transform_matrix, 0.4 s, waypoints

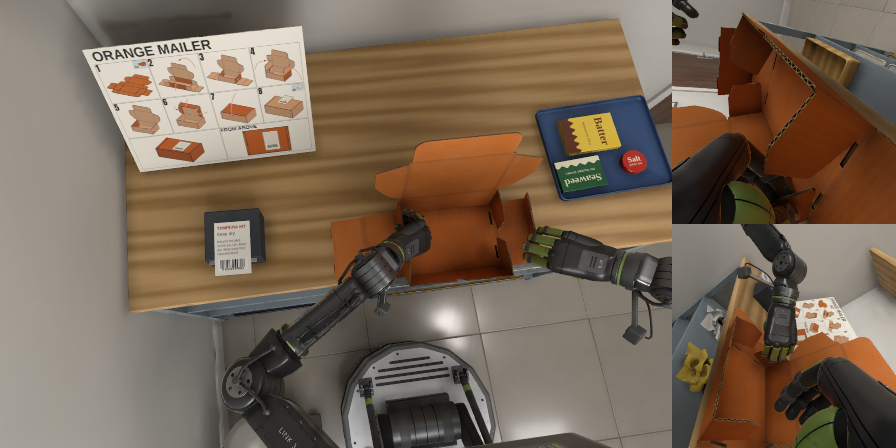R 411 -165 152, 36 14 -92, 29 92 26, 30, tips 15 24 124, 21 69 125, 4 69 126, -12 69 121, -28 71 109. L 523 70 43, 64 3 -77, 0 100 4, 0, tips 14 -38 124, 21 -50 125, 4 -51 126, -12 -49 118, -27 -48 109. Base. Camera 309 257 1026, 24 -4 -97, -13 -99 1
right matrix: -0.888 0.289 0.358 0.411 0.358 0.923 0.144 -0.165 -0.289 0.256 -0.923 0.152; gripper: 0.030; thumb: 0.015 0.024 0.124; index: 0.021 0.069 0.125; middle: 0.004 0.069 0.126; ring: -0.012 0.069 0.121; little: -0.028 0.071 0.109
left matrix: -0.771 -0.002 0.637 0.523 0.023 0.999 0.030 0.070 -0.637 0.038 -0.770 0.043; gripper: 0.000; thumb: 0.014 -0.038 0.124; index: 0.021 -0.050 0.125; middle: 0.004 -0.051 0.126; ring: -0.012 -0.049 0.118; little: -0.027 -0.048 0.109
base: 0.000 0.000 0.000

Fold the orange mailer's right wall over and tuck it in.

right matrix: -0.871 0.333 0.361 0.401 0.435 0.865 0.251 -0.137 -0.229 0.375 -0.898 0.145; middle: 0.004 0.070 0.126; ring: -0.012 0.070 0.121; little: -0.028 0.072 0.109
left matrix: -0.829 0.003 0.560 0.521 -0.002 1.000 -0.007 0.068 -0.560 -0.007 -0.828 0.036; thumb: 0.016 -0.064 0.113; index: 0.019 -0.032 0.116; middle: 0.004 -0.050 0.125; ring: -0.011 -0.046 0.116
